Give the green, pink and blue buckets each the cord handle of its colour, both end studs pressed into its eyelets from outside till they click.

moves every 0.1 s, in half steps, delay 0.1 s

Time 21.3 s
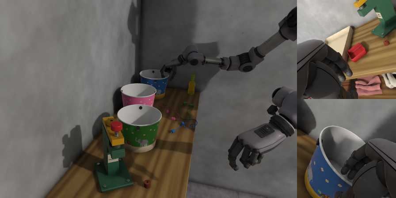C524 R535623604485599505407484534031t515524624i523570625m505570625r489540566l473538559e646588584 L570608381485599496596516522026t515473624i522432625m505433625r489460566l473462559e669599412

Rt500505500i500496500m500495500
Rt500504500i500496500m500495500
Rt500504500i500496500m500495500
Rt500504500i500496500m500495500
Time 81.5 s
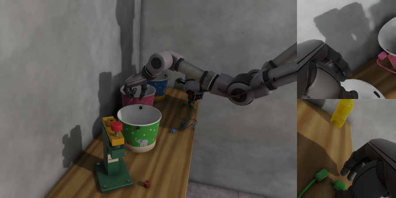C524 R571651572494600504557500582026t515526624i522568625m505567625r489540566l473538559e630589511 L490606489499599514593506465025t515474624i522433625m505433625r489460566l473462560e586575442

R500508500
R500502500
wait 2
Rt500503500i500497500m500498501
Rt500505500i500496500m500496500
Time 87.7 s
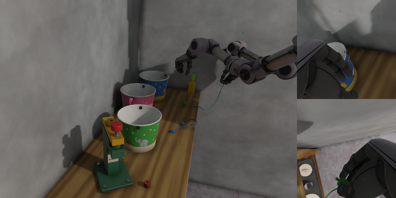C524 R621622597437572471563569535009t515536624i522560625m505559625r488542556l472539551e677581533 L557606584506599513563506423025t515474624i522433625m505433625r489460566l473462560e617575496

hold
hold
hold
L501510498500502500500
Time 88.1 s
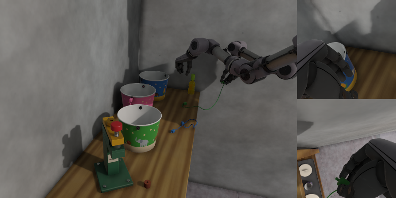C524 R621622597437572471563569535009t515536624i522560625m505559625r488542556l472539551e678581533 L557606584506599513563506423025t515474624i522433625m505433625r489460566l473462560e617575496

L501524496498504500500
L504556489496508501500
L506584482494510501500
L507602478494514499500
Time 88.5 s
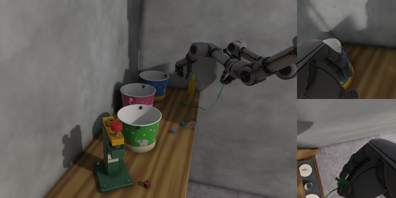C524 R621622598437572471563569535009t515536624i522560625m505559625r488542556l472539551e678581533 L558617582506599510559504420025t515474624i522433625m505433625r489460566l473462560e618578494

L507606478494514499500
L506602480494514501500
L508596482494514501500
L505570486496510501500
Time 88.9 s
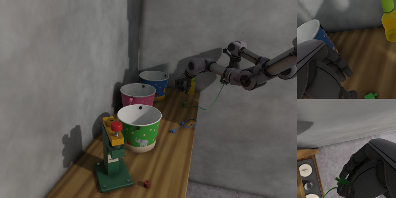C524 R621622597437572471563569535009t515536624i522560625m505559625r488542556l472539551e678581533 L560639578507600504550500414025t515474624i522433625m505433625r489460566l473462560e616580490

L501536494
L500514498500502502500
hold
hold
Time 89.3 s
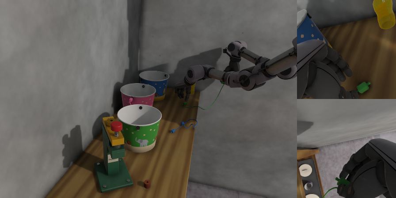C524 R621622597437572471563569535009t515536624i522560625m505559625r488542556l472539551e678581533 L560644577506600504548500412025t515474624i522433625m505433625r489460566l473462560e615580490

hold
hold
L505506503
L510514506
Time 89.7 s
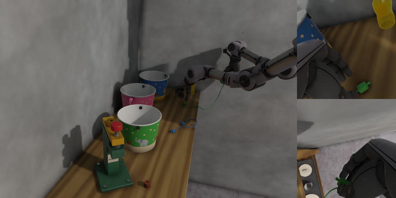C524 R621622597437572471563569535009t515536624i522560625m505559625r488542556l472539551e678581533 L560645577506600504548500412025t515474624i522433625m505433625r489460566l473462560e615580490

L512524507
L512532505500498500500
Rm500490495r500501500l500501500 L509532504
L502526501
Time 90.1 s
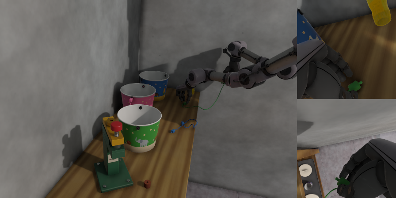C524 R621622597437572471563569535009t515536624i522560625m505559625r488542556l472539551e678581533 L562650578506600503549500413025t515474624i522433625m505433625r489460566l473462560e615579492

L498516500500500500500
L498510499
hold
Lm500499501
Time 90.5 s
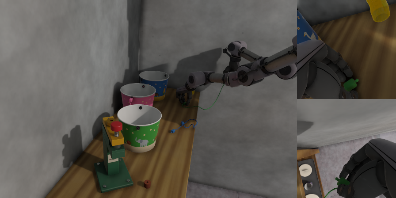C524 R621622597437572471563569535009t515536624i522560625m505559624r488543556l472540551e678581533 L562653578506600504549500413025t515474624i522433625m505434625r489460566l473462560e614576493

L502502500
Lt499500500
Lt500498500i500501500m500500501
Lt500495500i500504500m500504500
L502500500i500505500
Lt500495500i500505500m500505500
Lt500496500i500505500m500504500
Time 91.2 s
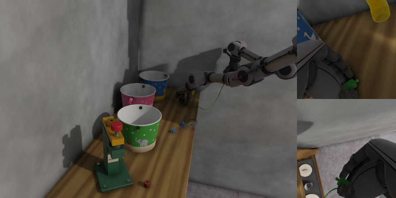C524 R621622598437572471563569535009t515536624i522560625m505559624r488543556l472540551e678581533 L563653578506600504549500413017t515469624i522437625m505437625r489460566l473462560e614576493

Lt500496500i500505500m500504500
Lt500496500i500505500m500504500
Lt500501500i500500499m500502501
Lt501492497i500504498m500502498r500500499l500500499
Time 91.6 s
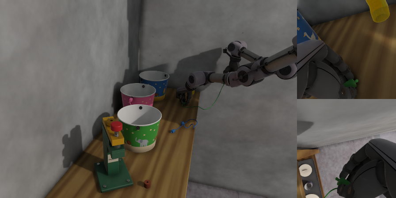C524 R621622598437572471563569535009t515536624i522560625m505559624r488543556l472540551e678581533 L563652578506600504549500413011t515467625i522441626m505441625r489460566l473462560e614576493

R500500500502496500500 L500500498t502483494i499508497m500505497r500500497l500500497
R500500502503490497500 L500496498t502477492i499511497m500508496
R497500507507476494500 L498486500t502480492m500509496r500500497l500500498
R496498511511462493500 L500478502t502481493r500500497l500500498
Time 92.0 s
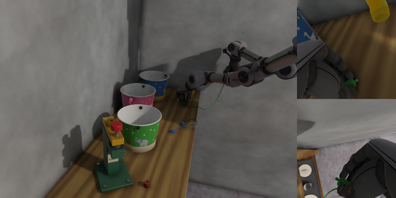C524 R621622598440574469562567540009t515536624i522560625m505559624r488543556l472540551e677581533 L563652578506600503549500413008t515464624i522441626m505441625r489460563l473462557e615577493

R499496513515454494500 L500470500i499512496l500500498
R498496511518452496500 L499466496501498498500r500500497l500500498
R499498504519450495500 L496460493503498495500
R499496502520448497500 L498454490504498493500r500499497l500499498
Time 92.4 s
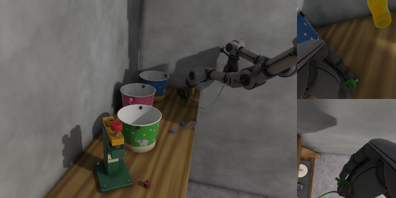C524 R621622600455580460547559566009t515536624i522560625m505559624r488543556l472540551e676579534 L563645578507600505550501413008t515464624i521441626m505441625r489460560l473462554e617581490

R499496502521450501500 L498452490506496492500
R498496500519452504500 L500454490506496492500
R500496498519452504500 L500454490505498495500r500499498l500499498
R499496496520452506500 L500452490503498495500
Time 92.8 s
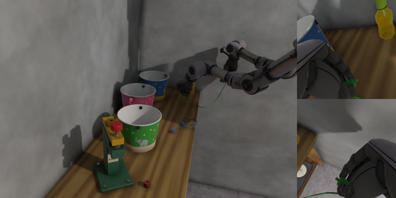C524 R622621600470586458517548586009t515536624i522560625m505559624r488543556l472540551e677582531 L562635576512599509552502414008t515464624i521441626m505441625r488459557l473461553e619585487

R499494496518452508500 L502452491503496495500
R499494494519452510500 L502452491503496495500
R499494494519452512500 L503454493503496495500
R498496490518452514500 L503452493503496497500
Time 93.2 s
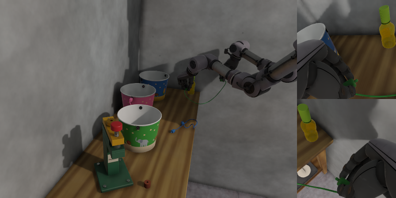C524 R622620599478589461487537592009t515536624i522560625m505559624r488543556l472540551e679585528 L563626574514598512554503416008t515464624i521441626m505441625r488458556l472461551e620586486

R498496490516452515500 L504452493503496497500
R498496490514454517500 L504454491503496497500
R496496493512454518500 L502454491503496495500
R496496493512458518500 L503458493503494495500
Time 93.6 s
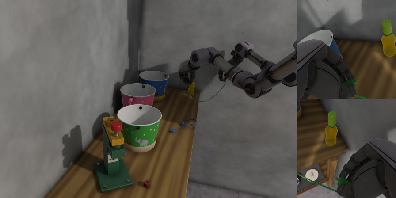C524 R621619597481592465448521583009t515536624i522560625m505559624r488543556l472540551e684589527 L564615572516598515557504418008t515464624i521441626m505441625r488458556l472461551e621587485

R497496495507470513500 L501470496
R499500496504484507500 L501484496501498498500
R498500499
hold
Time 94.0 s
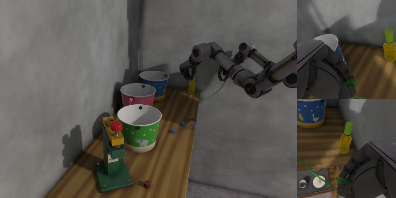C524 R621619596480592466432512572009t515536624i522560625m505559624r488543556l472540551e687591528 L564609571518597518559504419008t515464624i521441626m505441625r488458556l472461551e621587485

hold
hold
hold
hold
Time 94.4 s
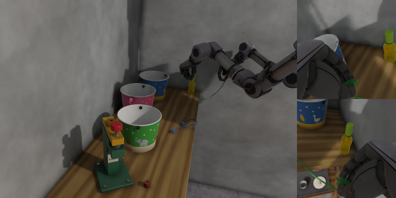C524 R621618596480592466432512572009t515536624i522560625m505559624r488543556l472540551e687591528 L564609571518597518559504419008t515464624i521441626m505441625r488458556l472461551e621586485

R500500498
hold
hold
hold
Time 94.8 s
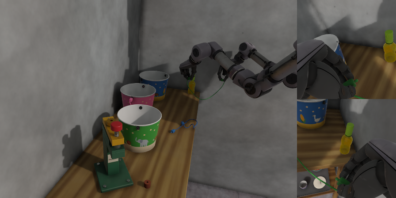C524 R621619596480592466432512573009t515536624i522560625m505559624r488543556l472540551e686591528 L564609571518597518559504419008t515464624i521441626m505441625r488458556l472461551e621586485

hold
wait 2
B500500503
B501500510
B502499520
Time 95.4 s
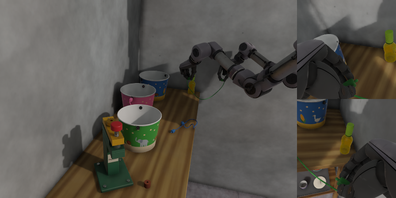C524 R620619596480592466432512572009t515536624i522560625m505559624r488543556l472540551e686591528 L563609571518597518559504420008t515464624i521441626m505441625r488458556l472461551e620586485

R498500499 B503499531
B504499542
B505499550
B506498559
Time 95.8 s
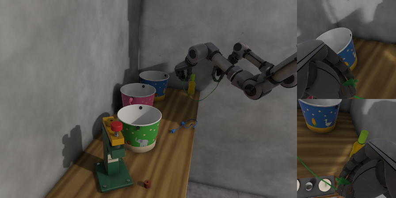C524 R608619590483592464426512566009t515536624i522560625m505559624r488543556l472540551e680591528 L554609561516597519566504425008t515464624i521441626m505441625r488458556l472461551e618587480

B506497566
B507497573
L500500500 B507498577
B508498578
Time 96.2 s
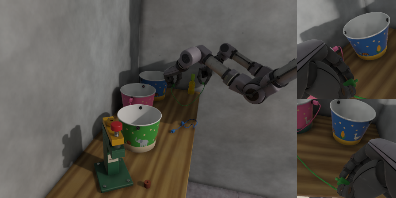C524 R580619572492592462413513549009t515536624i522560625m505559624r488543556l472540551e661591527 L533609532512597522581504441008t515464624i521441626m505441625r488458556l472461551e613587465

Lt503482493i499512495r500499500l500499500 B508498580
B508498583
B507498579
L502500500498500500500 B507497576
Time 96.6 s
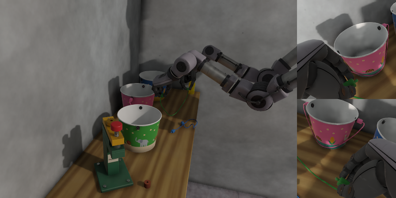C524 R553618546501592461404513526009t515536624i522560625m505559624r488543556l472540551e643591521 L518609496506597524592504462008t515465624i521441625m505442625r488457556l472460551e611586450

B507497571
B507498567
B506499559
B505499553
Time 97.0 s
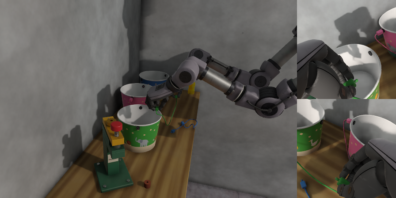C524 R538619522508592462401513509009t515536624i522560625m505559624r488543556l472540551e633591515 L513609466501597525598504479008t515465624i521441625m505442625r488457556l472460551e613586440

L500502500 B504498542
B503499532
B502499523
B501500511
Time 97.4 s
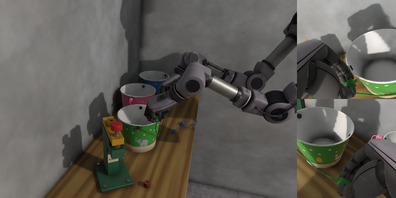C524 R530619503513592463401513495009t515536624i522560625m505559624r488543556l472540551e625591509 L512609444498597525600504493008t515465624i521441625m505442625r488457556l472460551e615586432

hold
hold
hold
hold
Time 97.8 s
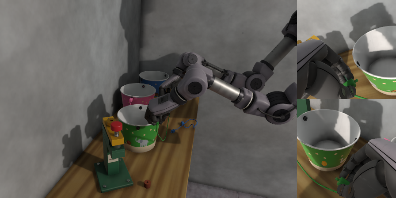C524 R529619500514592463401512493009t515536624i522560625m505559624r488543556l472540551e624591508 L512609441498597524600504495008t515465624i521441625m505442625r488457556l472460551e615586431

hold
hold
hold
Rt502518493i499488496m500491496
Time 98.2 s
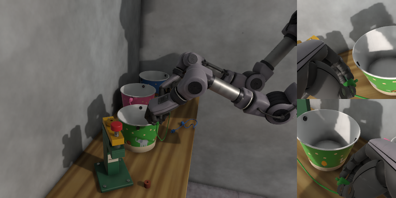C524 R529619500514592463401512493009t515536624i522560625m505559624r488543556l472540551e624591508 L512609441498597524600504495008t515465624i521441625m505442625r488457556l472460551e615586431

hold
hold
hold
hold
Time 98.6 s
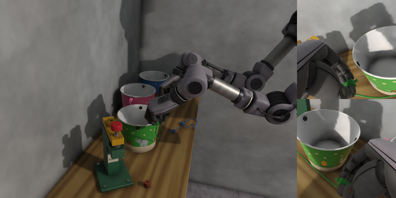C524 R529619500514592463401512493009t515535624i522559625m505559624r488543556l472540551e624591508 L512609441498597524600504495008t515465624i521441625m505442625r488457556l472460551e615586431

hold
R486500501502502501500t503523491i499487495m500489495 L492506500498498500500t504477491i499514495m500511495
R468502503507506504500t504531486i499482493m500485493 L482512502498496499500t505469485i499518492m500515492
R432504508514512507500t505532485i499481492m500484492 L462524505495492497500t505468485i498519492
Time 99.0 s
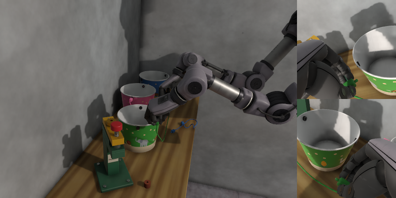C524 R527619500513592464401512495008t515536624i522559625m505558624r488543556l472540551e622589508 L511610441498597523600504496008t516465624i521442625m505442624r488457556l472460551e614585431

R402506511521516509500t505533484 L444536505491486498500t505467484i498520491m500515492
R388508512526518512500 L436542507491484496500
R394508511524518513500 L438540507491486496500
R422506508519514510500 L456530504493490497500
